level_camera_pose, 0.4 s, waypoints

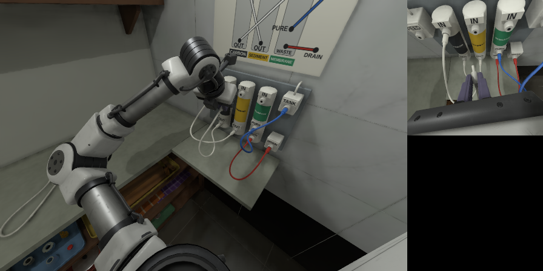R 63 253 441, 32 77 55, 87 -1 -50, 13. Base. Head -19 41. Camera 552, 0 66 75, 100 0 0
R516563360532577555587499450013 B500500500 E500500

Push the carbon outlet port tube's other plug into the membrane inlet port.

R539564359542577548576499435000 E499500
